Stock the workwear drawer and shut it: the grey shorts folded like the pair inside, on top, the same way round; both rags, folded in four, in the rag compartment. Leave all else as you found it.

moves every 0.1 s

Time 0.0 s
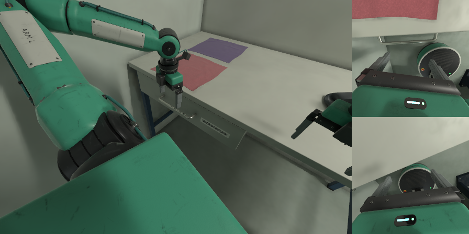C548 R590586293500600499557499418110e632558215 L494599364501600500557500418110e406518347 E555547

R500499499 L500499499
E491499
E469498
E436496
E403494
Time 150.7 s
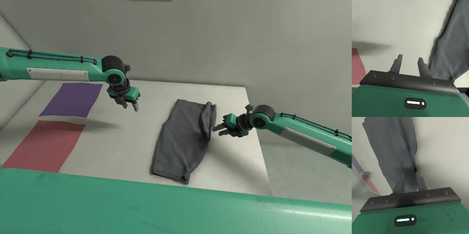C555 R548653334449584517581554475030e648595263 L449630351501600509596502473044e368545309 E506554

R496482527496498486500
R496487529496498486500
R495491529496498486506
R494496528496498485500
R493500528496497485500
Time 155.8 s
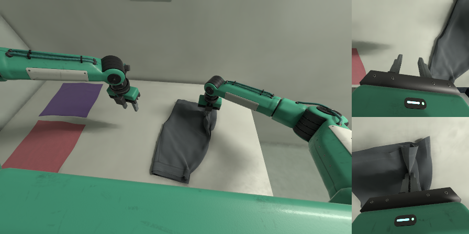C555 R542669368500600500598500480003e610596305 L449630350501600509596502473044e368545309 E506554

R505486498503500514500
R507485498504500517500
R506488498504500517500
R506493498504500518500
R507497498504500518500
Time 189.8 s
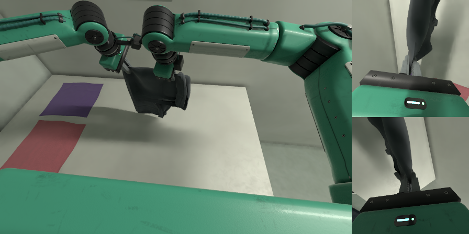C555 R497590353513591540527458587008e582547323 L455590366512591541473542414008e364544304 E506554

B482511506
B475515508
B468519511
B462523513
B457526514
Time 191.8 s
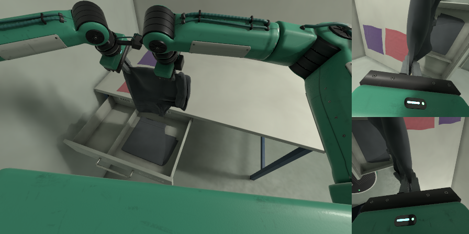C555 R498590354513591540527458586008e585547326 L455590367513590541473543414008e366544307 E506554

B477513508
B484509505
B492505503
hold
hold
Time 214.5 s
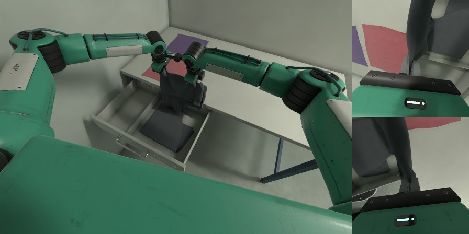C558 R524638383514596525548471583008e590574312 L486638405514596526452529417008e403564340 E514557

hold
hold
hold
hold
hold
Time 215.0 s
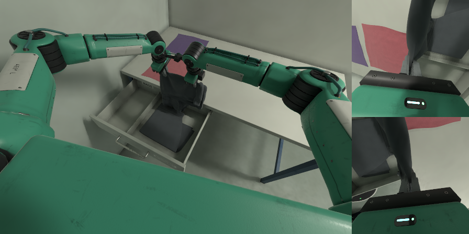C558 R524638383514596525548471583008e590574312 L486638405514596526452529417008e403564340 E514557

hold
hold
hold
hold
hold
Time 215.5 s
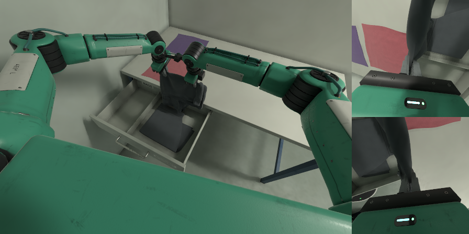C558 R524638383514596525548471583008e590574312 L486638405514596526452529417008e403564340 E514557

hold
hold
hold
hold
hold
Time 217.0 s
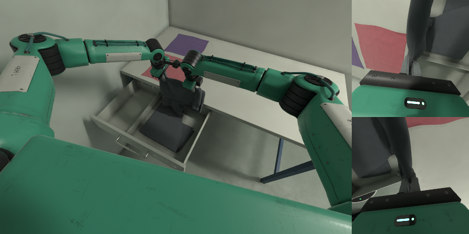C558 R522645379515596525548471583008e589577311 L484645402515596525451529418008e401566339 E514557

R494505487 L495505487
R494504486500501500500 L494504486
R493504485 L493503485
R493503485 L493503485
R493503484 L492503484
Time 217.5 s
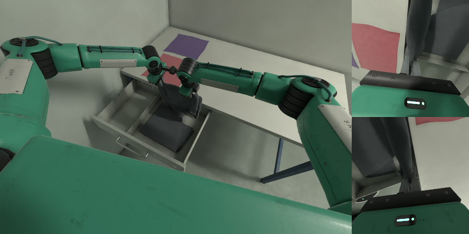C558 R519648372515596525549471582008e589579311 L480648395515596525451529418008e396567336 E514557

R493503483 L492502483
R492502482 L492502482
R491502482 L491502482
R491502481 L491502481
R491501481 L491501481
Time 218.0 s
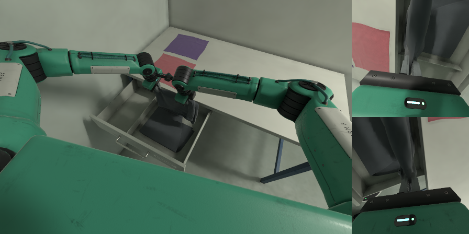C558 R514650363515596525549471582008e589581310 L475650386515596526451529418008e389568332 E514557

R495500488 L495500487e494496497
Le499497500
L501498499
hold
hold
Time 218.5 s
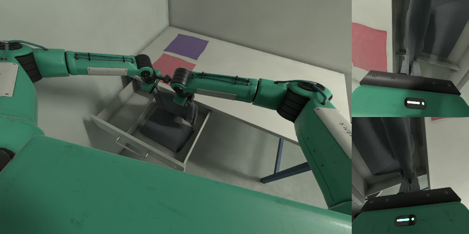C558 R513650362515596525549471582008e589582310 L474650384515596525451529418008e387567331 E514557

R500498498
L500498499
R500498498 L500498499
hold
hold
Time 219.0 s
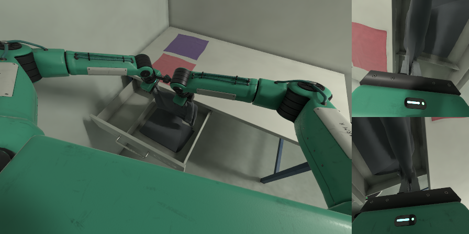C558 R513650361515596525549471582008e589582310 L474650384515596525451529418008e387567331 E514557

hold
hold
hold
hold
hold
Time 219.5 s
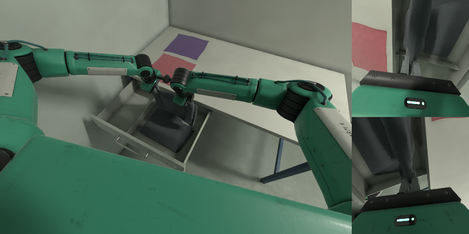C558 R513650361515596525549471582008e589582310 L474650384515596525451529418008e387567331 E514557

hold
hold
hold
hold
hold
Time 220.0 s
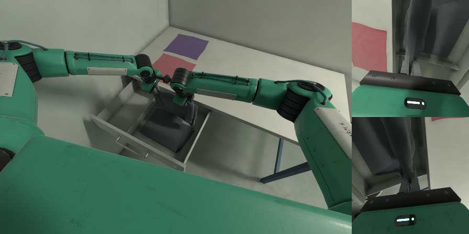C558 R513650361515596525549471582008e589582310 L474650384515596525451529418008e387567331 E514557

hold
hold
hold
hold
hold
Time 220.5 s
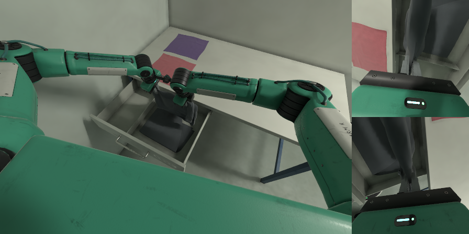C558 R513650361515596525549471582008e589582310 L474650384515596525451529418008e387567331 E514557

hold
hold
hold
R496499490e498498501 L496498490
R492500482 L492499482
R490500479 L490499479
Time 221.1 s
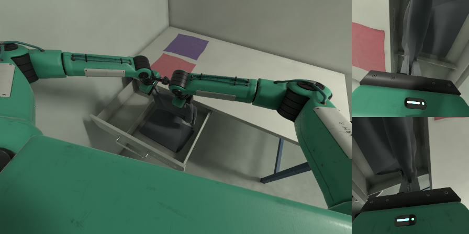C558 R511650358515596525549471582008e588581310 L472650381515596525451529418008e384566329 E514557

R491501481 L491500480
R492501484 L492502483
R493502485500499500500 L493503485499500500500
R494505486 L493504486
R494507487 L495505487
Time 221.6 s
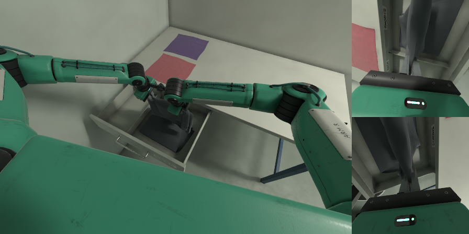C558 R507652350515596525548471583008e587584310 L468652372515596525451529418008e379567325 E514557

R495509489 L496508489
R497510492 L497510491
R499511495 L498512494
R500513497 L499512497
R500515497 L500514498
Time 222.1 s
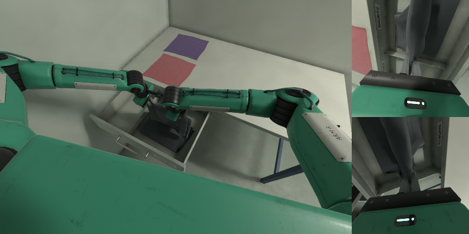C558 R505659346515596525548471583008e585588310 L466658369515596525451529417008e378570324 E514557

R500514498 L500514498
R500508498 L500508498
hold
R501499499
hold
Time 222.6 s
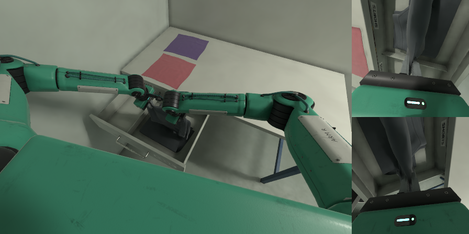C558 R504663346515596525548471583008e584590309 L466662369515596525451529417008e378572324 E514557

hold
hold
hold
R501499500e500497501
Re500497501
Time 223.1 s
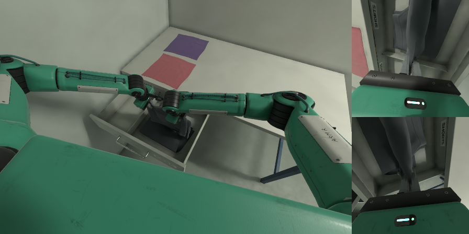C558 R505663346515596525548471583008e584590309 L466662369515596525451529417008e378572324 E514557

R501499499
hold
hold
hold
hold
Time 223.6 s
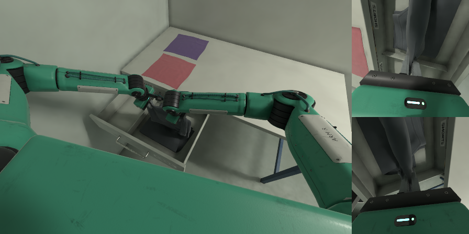C558 R505663346515596525548471583008e584590309 L466662369515596525451529417008e378572324 E514557

hold
hold
hold
hold
hold
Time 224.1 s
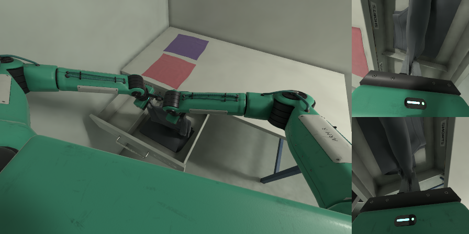C558 R505663346515596525548471583008e584590309 L466662369515596525451529417008e378572324 E514557

R502499501504500498500 L502499501504500498500e500499500
R503499503507501496500 L504500503508500496500
R502500503509500495500 L504500504509500495500
R502500503509500495500 L503501504509499494500
R503500504509500495500 L503501504509499494500
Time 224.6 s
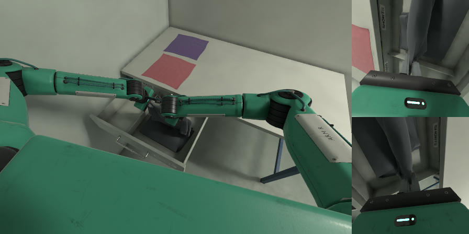C558 R506664348521591536546458578008e582589310 L467663371521591536454542422008e376574322 E514557

R504501504509500495500 L504502504509500495500
R504502504508500495500 L504501505509500495500
R503502504508500495500 L504502504509500495500
R503502504508500496500 L503503504509500495500
R503503503508500496500 L503503504508500495500
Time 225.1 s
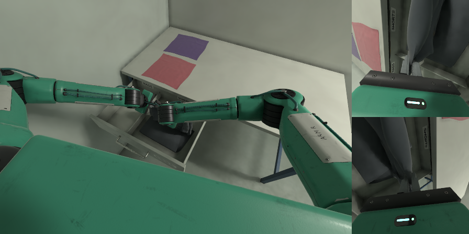C558 R507665351529582549541443571008e578590310 L469665374529582550459558430008e374579319 E514557

R504504504509501495500 L504503504508500495500
R503504503508501495500 L503503503508500495500
R501502501505500497500 L502501501505500497500
R501500500
L502498499501500500500
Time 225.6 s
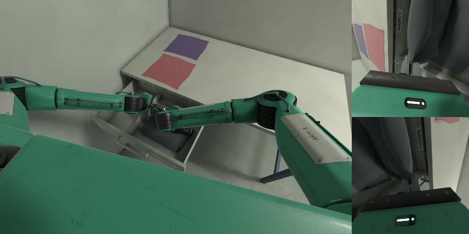C558 R508667353534574558538433564008e575591310 L470667376534575558463567435008e373584316 E514557

L501499499
hold
hold
hold
hold
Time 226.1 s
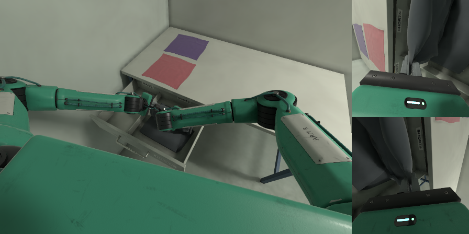C558 R508667353534574558538433564008e575591310 L470667376533574558462567436008e373584316 E514557

R500506498e497501500 L500505498
R500513496 L500512497501500499500
R498514495 L499514495
R497512493500499500500 L497512493
R496510490 L495510490
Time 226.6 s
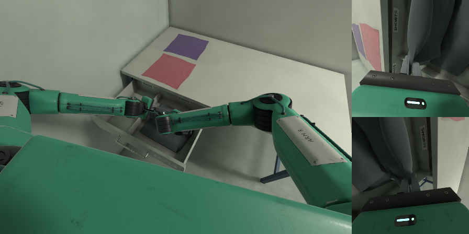C558 R507673351534574558538433564008e573594309 L469673374534574558463567436008e373587315 E514557

R494509486 L494509486
R492507483 L492507483
R491506481 L490506481
R490505480499500501500e492506498 L490505480498500501500e493496495
R490505480497500502500 L491504480496501502500
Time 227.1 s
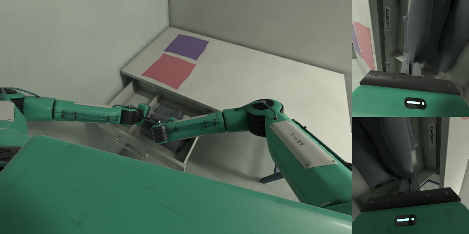C558 R503677343533575557538434565008e570599308 L464678365534575557463566435008e370588310 E514557

R490504480495500503500 L491503481496500503500
R490504480495500503500 L490504479496500503500
R491504481495500503500 L490504480495500503500
R491505482495500503500 L491505482495500503500
R493507484494500503500 L492506485494500504500
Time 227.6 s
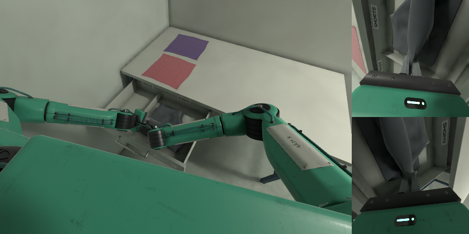C558 R497680333529582550541442570008e569602306 L459680355530581550459558430008e367586308 E514557

R493508485493500504500 L493508486493500504500
R494509487493500505500e502505497 L494509487492500504500
R495510488492500505500e502505497 L494510487492500505500
R495511489492500505500e503506496 L495510489492500505500
R495511490492500505500 L496511490492500505500
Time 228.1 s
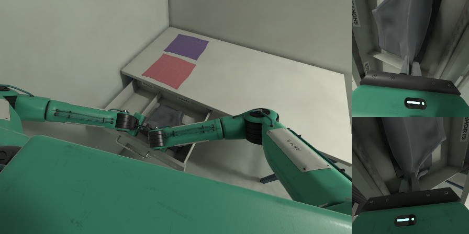C558 R494686326522590538546456578008e570606304 L455686349523590538455544422008e368585310 E514557

R496511491492500505500 L496512491492500505500
R497512492492500505500 L497512491492500505500
R498512493492500505500 L497512493492500505500
R498511494493500505500 L497511494493500505500
R499507496 L499506496495500503500
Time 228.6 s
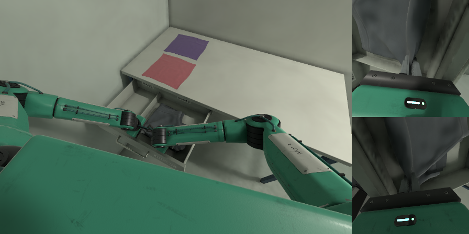C558 R492693322514596524549473583008e572610301 L453693345514596525452529417008e372585315 E514557

R500502498499500501500 L500501498
hold
hold
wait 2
L501499499
L501499500
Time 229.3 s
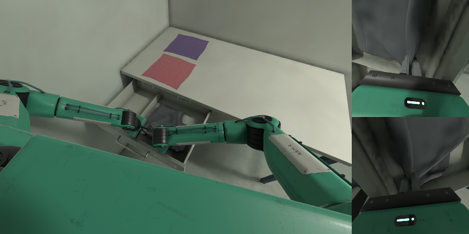C558 R492693322513596523549474583008e572611301 L453694345514596523451527417008e373585315 E514557

hold
L501499499
hold
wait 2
R500500499499500500506 L501499499500500501506
hold
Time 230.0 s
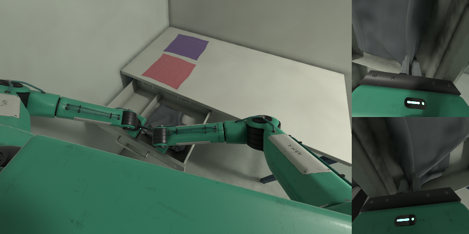C558 R492694322513597522549474583014e572611301 L453694345513596523451526417014e373586315 E514557

R500500499500499500507 L500499499500500500507
hold
R500499499500500500507 L500498498499500501507
hold
L500498498
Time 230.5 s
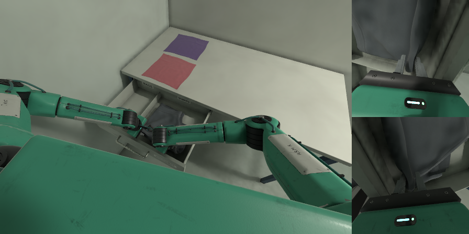C558 R491694322513597522548474584028e572611301 L453694345513597522451525416028e373585316 E514557

R500496497499500501500 L499496496
R498493495498500502500 L498493494499500501500
R497490493 L497490493498500501500
R497488492499500501500 L496488493498500501500
R497487492498500501500 L496487492498500501500
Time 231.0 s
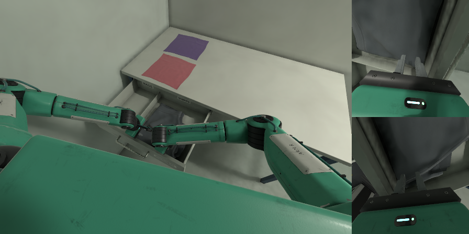C558 R490690320511597520549477584028e573610301 L452690342511597520451523416028e371583314 E514557

R497486493498500501500 L497486492498500502500e497490501
R498484494498500501500 L498484494498500502500
R499482495498500502500e503491505 L499481496498500501500
R500477498497500502500 L500476498497500501500
R501472501497500501500 L501472500497500502500
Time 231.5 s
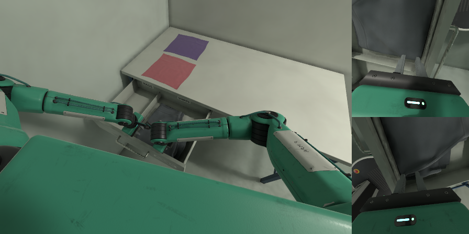C558 R489681318509598515550482585028e575606303 L451681340509598516450518415028e369577314 E514557

R502468503497500501500 L503469502497501502500
R504466504497500502500 L504467505497500502500
R506467507497500502500 L506467508497500502500
R508469512497500502500 L508469512497500502500
R509471516497500502500 L510471516497500502500
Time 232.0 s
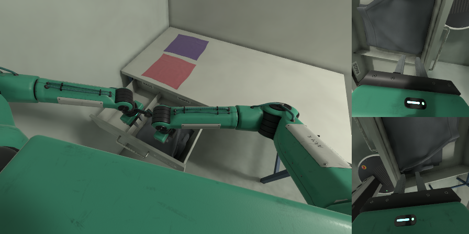C558 R491664322506599510550489586028e580599306 L453664344506599510449512414028e368570315 E514557

R510473518497500502500 L511473518497500502500
R508483512 L507483511
L503493503e505496505
L500499499
hold
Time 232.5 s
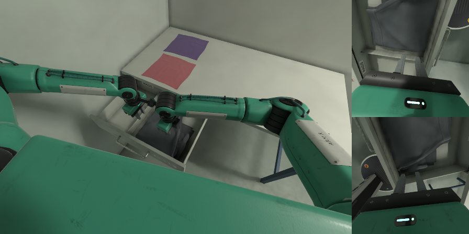C558 R494657327504600507550492586028e583595307 L456656349504600507449508414028e371567319 E514557

hold
hold
R501500499
L500500499
hold
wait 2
